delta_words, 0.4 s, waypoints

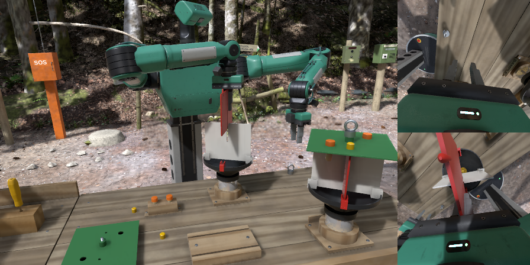R 103 217 1017, 0 100 -1, -95 0 31, 4. L 397 381 1087, 0 100 0, 26 0 -97, 32. Base. Camera 1368, -1 29 96, 100 4 0

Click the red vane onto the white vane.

R left 1 down 61 close 3
